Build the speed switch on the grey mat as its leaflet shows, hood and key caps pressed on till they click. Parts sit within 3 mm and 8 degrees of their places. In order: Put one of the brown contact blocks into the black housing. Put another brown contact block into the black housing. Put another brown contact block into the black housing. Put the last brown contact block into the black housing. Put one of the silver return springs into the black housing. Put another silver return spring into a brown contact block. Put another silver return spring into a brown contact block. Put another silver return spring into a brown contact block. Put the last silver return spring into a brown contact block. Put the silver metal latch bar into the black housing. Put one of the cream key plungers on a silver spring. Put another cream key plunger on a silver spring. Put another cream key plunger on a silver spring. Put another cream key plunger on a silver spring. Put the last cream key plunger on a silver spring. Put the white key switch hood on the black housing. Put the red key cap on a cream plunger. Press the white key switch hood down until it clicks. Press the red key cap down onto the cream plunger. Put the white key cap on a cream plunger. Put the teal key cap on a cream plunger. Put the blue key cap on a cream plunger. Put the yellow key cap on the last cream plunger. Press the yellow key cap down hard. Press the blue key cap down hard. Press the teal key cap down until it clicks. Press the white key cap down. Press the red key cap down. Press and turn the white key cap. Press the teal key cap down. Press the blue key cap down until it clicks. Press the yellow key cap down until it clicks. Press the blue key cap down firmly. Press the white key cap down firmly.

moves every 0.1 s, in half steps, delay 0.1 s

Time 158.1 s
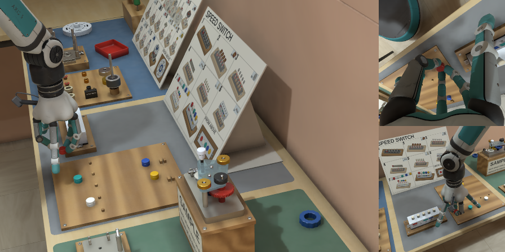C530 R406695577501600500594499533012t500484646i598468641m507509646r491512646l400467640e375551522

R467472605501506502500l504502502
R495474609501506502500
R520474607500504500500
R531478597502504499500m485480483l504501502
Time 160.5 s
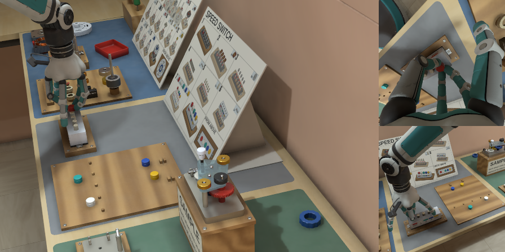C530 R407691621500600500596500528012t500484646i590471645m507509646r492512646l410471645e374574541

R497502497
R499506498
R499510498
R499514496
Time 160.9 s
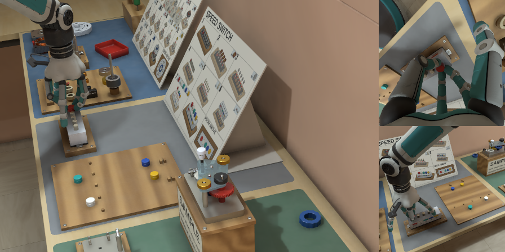C530 R407692621500600500596500528012t500484646i590471645m507509646r491512646l410471645e374574541

R499520496
R499526496
R499526496
R498526494i499500501r514479483
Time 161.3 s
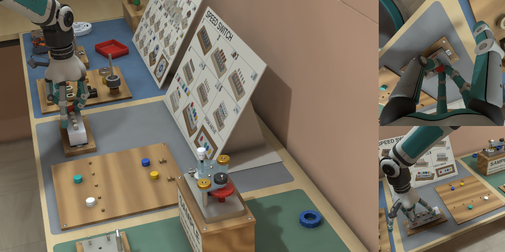C530 R407693621500600501596500528012t500484646i590471645m507509646r492512646l410471645e374575541

Rt500522484m488487487r508480486
Rt500518487r505483489
hold
Rt500490505i523492484m502510505r492501505l477493484
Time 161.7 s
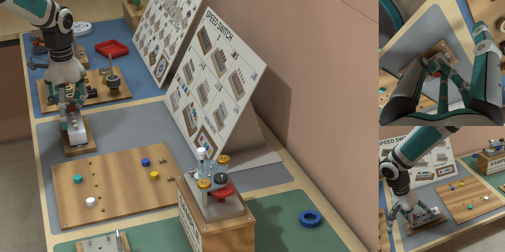C530 R406694622500600501596500528000t500491642i590471645m505500641r500509642l410471645e374576542

R505514488r494499505
R504520486l481494486
R502526487r495498503
Rr496497503
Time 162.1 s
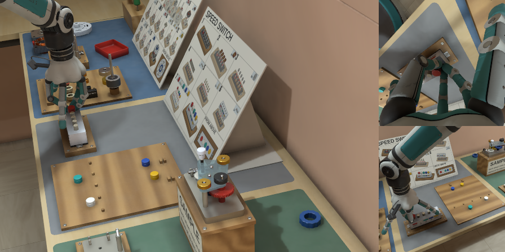C530 R406694622500600501596500528004t500487643i611464631m509502643r500508644l390464631e374576542

hold
hold
Rr498496505
hold
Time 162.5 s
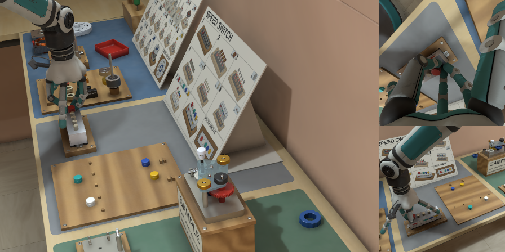C530 R407694622500600502596499528006t500485644i612463630m511503644r500506644l387464629e374576542

R497520484t500504498m492501498r500495500l501500501
R493506485t500517491i497501502m485490491r502492490l505501505
R493500485t500527482i494502505m480482483r507485481l506502505
R496498487t500525482i494502505m480481482r508483481l506502505
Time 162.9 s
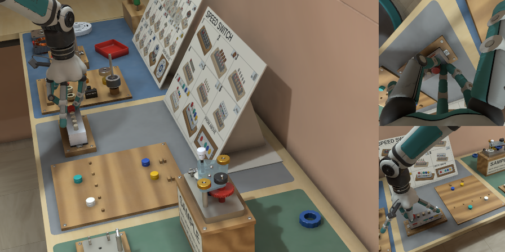C530 R407693622500600501596500528007t500484645i612463630m512508646r502503646l388464630e374575542

R500496485t500520485i494502505m481482483r508485486l506502505
Rt500517488i494502505r507488489l506502505
Rt500490506i499500501m496506502r492507507l501500501
R501498491t500494505i509497493m493503501r494504508l491497492
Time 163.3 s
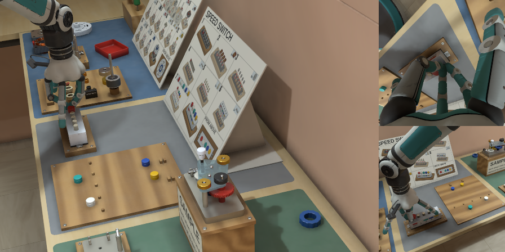C530 R406693622500600501596500528000t500492641i604466636m512504645r504499640l396466637e373575541

R501498496t500491504m492501501
R499498503r494504508
R496500508m493493500
R497500509t500507497i500501500m491489496r498501500l501500500
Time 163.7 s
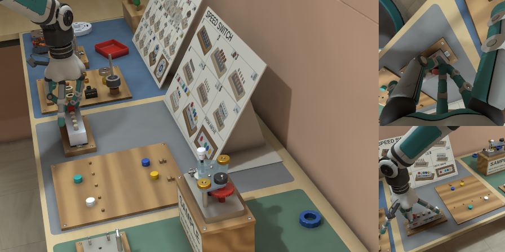C530 R406692623500600500596500528007t500483646i612463630m508510649r503497644l388463630e373575542

Rt500519490i495502504m489483486r506492492l505502505
Rt500527482i494502505m486477477r514485484l506502505
Rt500498501i499500501m500498498r498507504l501501501
Rt500500502i504498497m497495501r498506505l497499497
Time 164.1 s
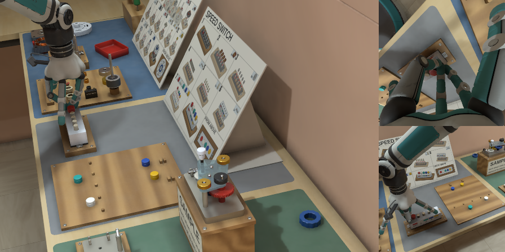C530 R406693624500600500596500528002t500486645i609465633m505508648r500496644l391464632e373577543

Rt500502501
Rt500505500
Rt500507499i501500499
R499498498t500507499
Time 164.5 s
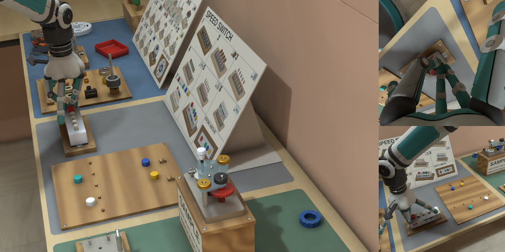C530 R406692624500600500596500528002t500485648i613463629m504508651r498498647l388464630e373577543

Rt500508499r501505502l499500499
Rt500508498
Rt500512493i499501501m492487493r506498497l501500501
Rt500522484i495502505m486477485r512488489l504501504
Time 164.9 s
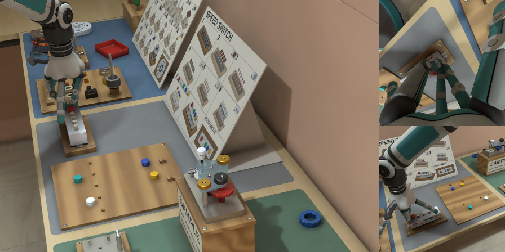C530 R406692624500600500596500528001t500488649i613463629m504509652r497499648l387464629e373577543

R499498498t500520485m487478486r511490490
R497494503t500506492i498500502m495491493r502502497l501500501
R496488506t500489498i502499498m506506496r491518500l498499498
R496480506t500482500i504499496m511513496r488523501l497499497
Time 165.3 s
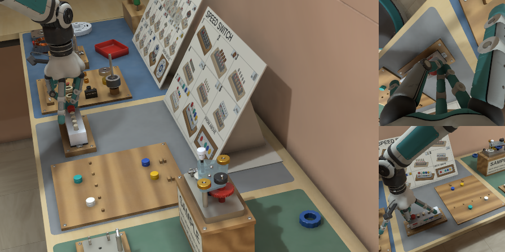C530 R406692625500600500596500528000t500489647i609465633m505508651r497499647l390464632e373577543

R499474503m508509496
R499470496i503499497m507510499r492514501
R501472489t500498501i504499496
R502478480t500501500r498502499
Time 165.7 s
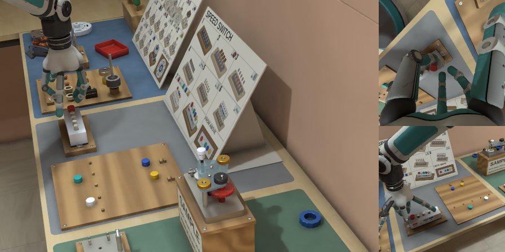C530 R405686625500600500596500528036t500471647i610464632m514519646r486521647l388463629e372574541

R502484474
R503490472
R503494478
R500498487t500501500
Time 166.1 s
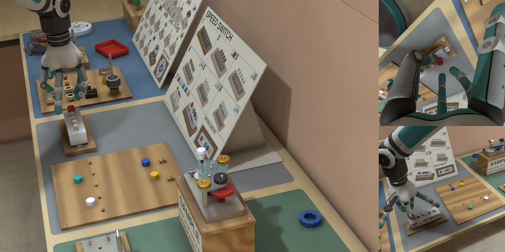C530 R406684621500600500596500528038t500473647i611464631m515521647r485522646l388463629e372569539

Rr500499500
Rt500501500
hold
R499504496
R499514498
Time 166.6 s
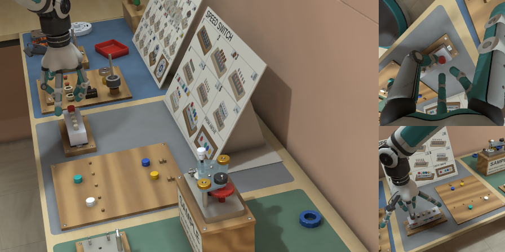C530 R406684620500600500596500528037t500474647i611464631m515521647r485522646l388463629e372569538

R497522499
R497524499
R497522499
R499514498
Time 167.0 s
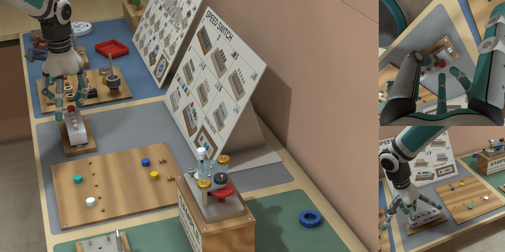C530 R406688620500600500596500528036t500474647i611464631m515521647r485521646l388463629e373571540

R499506498
R499502496
hold
hold
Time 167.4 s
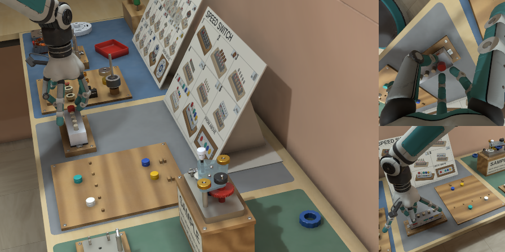C530 R406691620500600500596500528036t500474647i611464631m515521647r485521646l388463629e373573540

R499500498t500501500i502499498m499498500
Rt500505500m497496500r502497500
R499500498m497496500
Rt500505500m496495500r502496500
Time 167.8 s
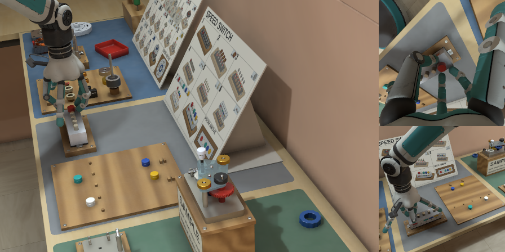C530 R406691620500600500596500528032t500477647i611464631m514519647r485520646l388463629e373573540

Rt500505500m496495500r502496500
Rt500505500m496495499r503497500
Rt500505500m496495499r503497500
Rt500505500m497495500r503496500
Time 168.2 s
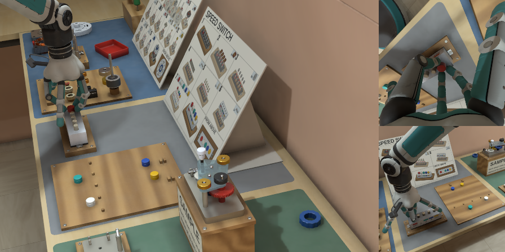C530 R406692620500600500596500528020t500483647i612464630m510514647r488516646l388463629e373573541

Rt500501500m500499500
Rt500501499m499498499r500499500
Rt500512493i499500500m493491494r505492495l502501502
Rt500523485i497501502m488483487r511485488l506502505
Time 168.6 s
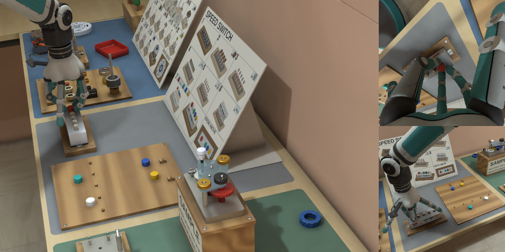C530 R406691620500600500596500528017t500484647i612464631m509512647r489514647l388463629e373573541

Rt500529479i495502505m484478481r515480483
Rt500525482i495502504m486480484r514482485l506502505
R499498496t500519488i495501504m490485489r510486490l506502505
R499506498i495501503l506502505
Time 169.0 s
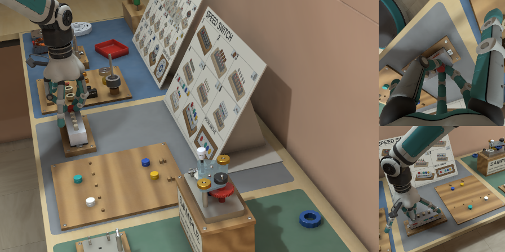C530 R406692620500600500596500528013t500486646i604466637m508511646r490514646l394465635e373573541

R501514502i495501504l506502504
R500518500499502498500t500521487m489484488r511485489l506502504
R499522496t500523484i496502503m487483486r512483487l506502504
R499524496500500500500t500525482i498501501m486481485r514481486l507502504
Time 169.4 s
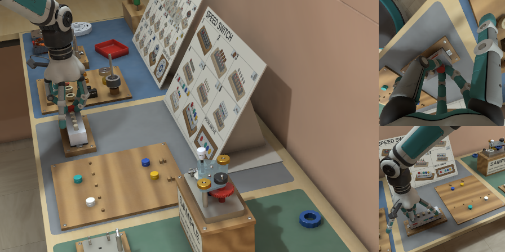C530 R406693621501600500596499527013t500486646i599468640m508511646r490514645l401468640e373574541

R499524496t500527481m486480484r514480485
R500522494
Ri498501501l504501502
Ri496501502l504501502
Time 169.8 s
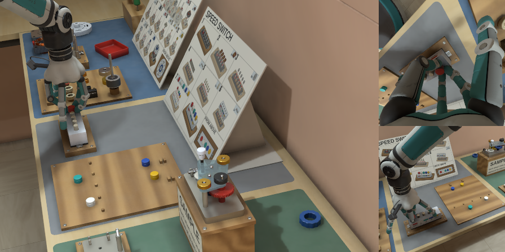C530 R406693621501600501596499527011t500487645i597469642m506509644r491514645l408470644e373575542

hold
Ri496501502l502501501
R499512492
R499498492
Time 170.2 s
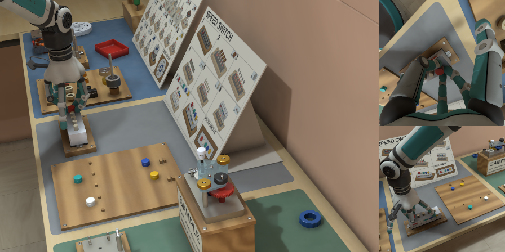C530 R406693621501600501596499527010t500487645i592470644m506508644r492515645l411471645e373575542

R499486492i498501501
R502480493
R503482489t500520485i498501501m490490490r506480488
Rm490491491r505485490
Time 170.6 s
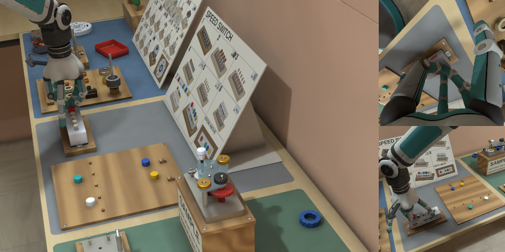C530 R406691622500600500596500527000t500494642i591471645m504500640r500509641l411471645e373574541

Rt500519485i498500500
R501498491t500492504i523492484m501509506r493502505l476492484
Rm499508506r493500505
R501498491r494499504
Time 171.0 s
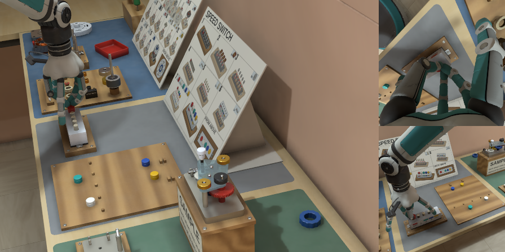C530 R406690621500600501596499527002t500490644i601467639m507501642r499511643l399467639e373572540

Rm497503503r496497502
R498500494m496499503r496499500
Rm496498504
Rt500505498i499501501m496499497r501493497l502501502
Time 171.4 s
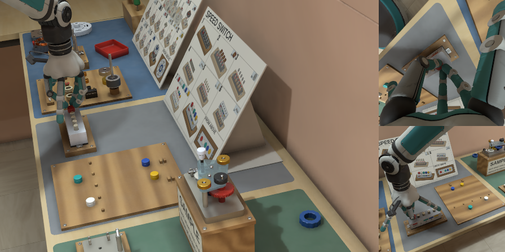C530 R406689621501600501596499527007t500486646i613463629m506504648r494512647l387463629e373572540

Ri498501502l503501503
Ri498501502l504501504
Ri498501502
R498500494t500500499m500503499r501497498l501501501
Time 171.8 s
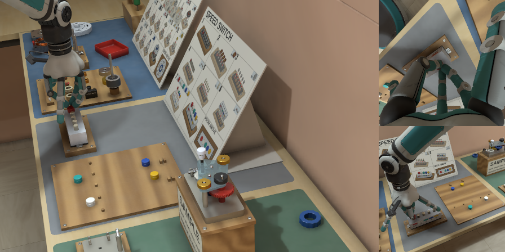C530 R406689621501600501596499527004t500489645i611464631m504503645r493511647l390464632e373572540

R498496494t500491500i500500499m506511501r495504499l499500498
R498494494t500484502i502499498m510517502r490511500l496499496
R499492496t500484502i503499497m511518502r490512500l496499496
R499484496t500490501l495498495
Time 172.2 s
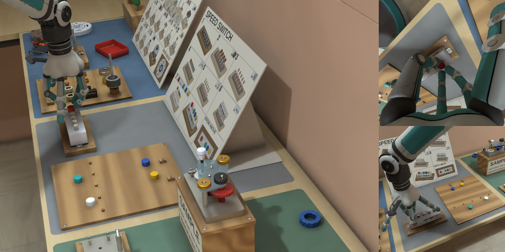C530 R406689620500600500596500527025t500477646i611464631m511514646r488517646l392465634e373572540

R500476494m505507501l498499498
R507478470
R514484439500502500500l498499498
R520492414500508500500
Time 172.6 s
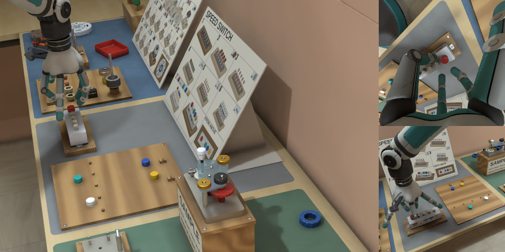C530 R407685616500600500596500527042t500471647i613464629m517523647r483523646l392465634e373568538

R524502400500514500500l496499496
R525508395500520500500
R527508395500524500500
R526508393500524500500l494498494
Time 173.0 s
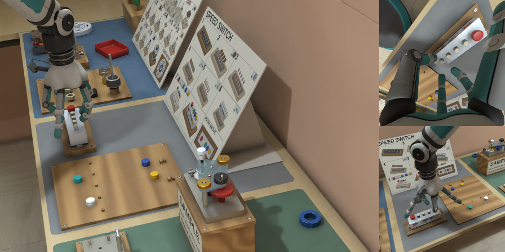C530 R413686594500600501599499515042t500471647i613464629m517524647r483523646l392465633e375557528

R526508393498524501500
R526510393498526501500
R525510395500526500500l496499496
R524508393499524498500
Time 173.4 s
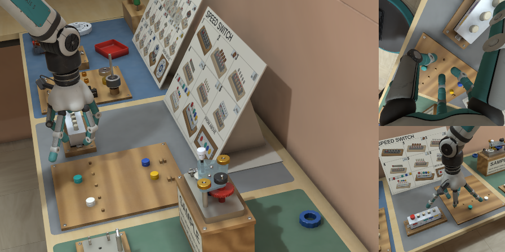C530 R419689571500600501600500495042t500471647i613464629m517524647r483524646l390464632e379549518

R526508393497524499500
R527508395498526501500
R527510395500526500500
R523512402500520500500
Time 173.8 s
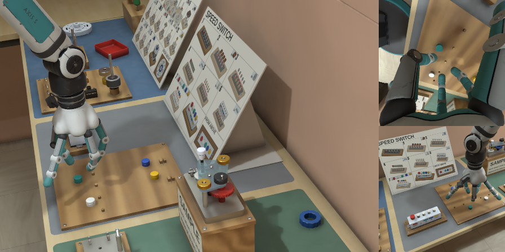C530 R426691547500600501597500476042t500471647i613464629m517524647r483524646l390464632e383545508

R519512414498514501500
R514514441497510499500
R507518468499506498500
R502512487
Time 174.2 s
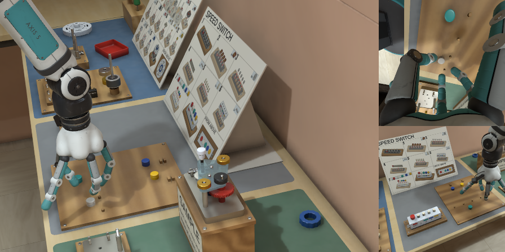C530 R430695531500600500594500466042t500471647i613464629m517524647r483524646l390464632e387544500

hold
R499500496
hold
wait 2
R498510501500506500500t500502500m498498500r501499500l497499497
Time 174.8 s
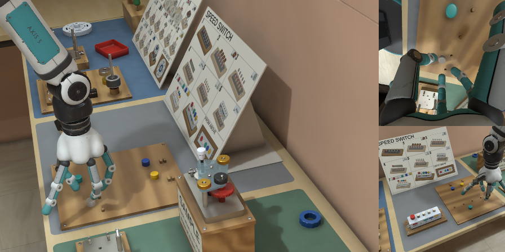C530 R430696530500600500594500465042t500471647i613464629m517524647r483524646l390464632e389545501

R498524501500512500500t500505500m497496500r502497500
R499528498500510500500m497496500
R499526498t500505500m497495500r502497500
R499520498500502500500t500505500m497495500r503496500
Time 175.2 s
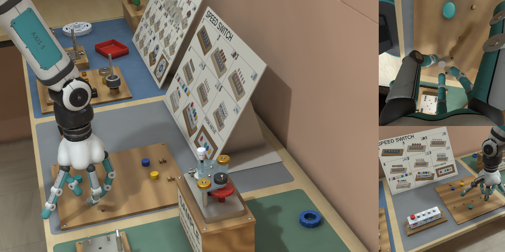C530 R430700531500600500592500460036t500475647i613464629m515521647r484522646l390464632e391548503

R499512498t500505500m497495500
Rt500505500m496495500r503496500
Rt500505500m496495500r503496500
Rt500505500m496495499r503496500
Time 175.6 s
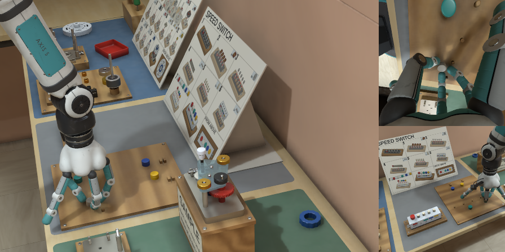C530 R430704531500600500591500459024t500481647i613464629m512516647r487518646l390464632e393550504

Rt500505500m496495499r503496500
Rt500500499m499499499r503496500
Rt500502498m498497498r501499499
Rt500506497i498501502m497495497r502497498l499499499
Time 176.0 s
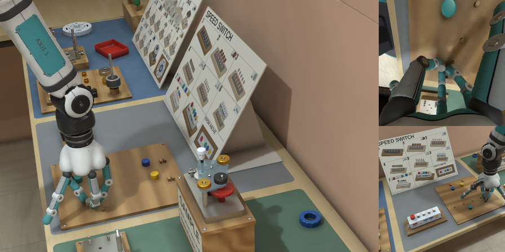C530 R430704531500600500591500459017t500484647i613464629m509513648r490514647l390464632e393550504

R497498499t500510496i494502505m495494496r503495496l502501502
R498486501t500507497m496495497r503496497l505502504
R496472508i494502505l507502506
R490464535500492500500i494502505l506502505
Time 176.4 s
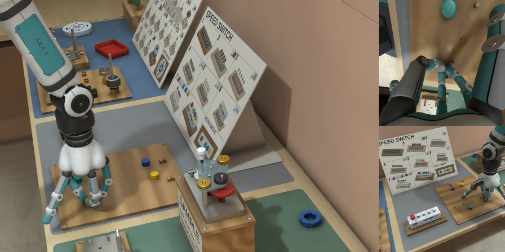C530 R430703531500600500591500459016t500485647i608465633m508512647r490514646l392465633e392549504

R481464565500482500500i494502505l506502504
R476470588500464500500i494502504m497494497l504501503
R474478601501448502500i493502504
R471482606501436502500t500507496i493502504m496494496r503495497l504501502
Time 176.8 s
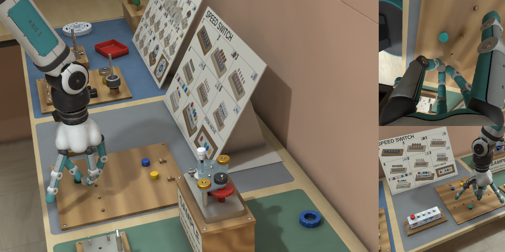C530 R426695545501600500596499473016t500485647i602467638m509512647r490514646l399467639e386547507

R472480608502432499500t500508496i493502504m495494496r504494497l501500501
R470480609502446499500i493502504m495493496l501500500
R470480609501464502500t500509495i494502503l503501501
R472480608501482502500r504494496l503501502
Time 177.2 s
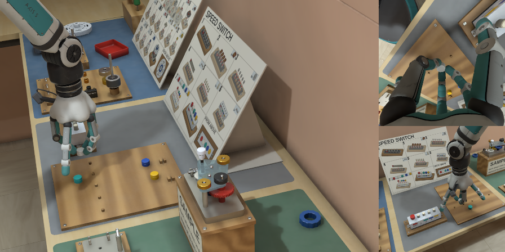C530 R420692569500600499598500520015t500485647i593470643m508512647r490514646l401468640e380550517

R472482608l505502503
R470482609
R471482606
R473484599
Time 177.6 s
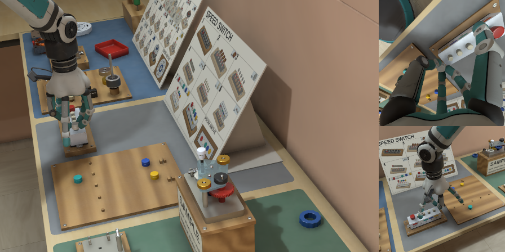C530 R413688594500600499596500528015t500485646i590471645m508512647r490514646l406469643e376557528

R475490586
R484500556
R492510526
R496508508
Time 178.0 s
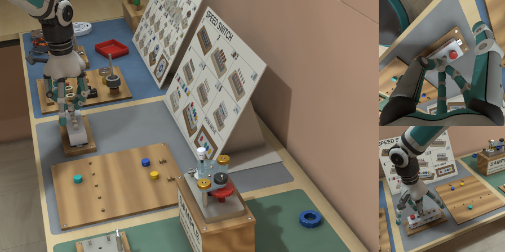C530 R409686613500600499596501527015t500485646i590471645m508512647r490514646l407470644e374566536

R498500501
R499498498502500499500
hold
hold
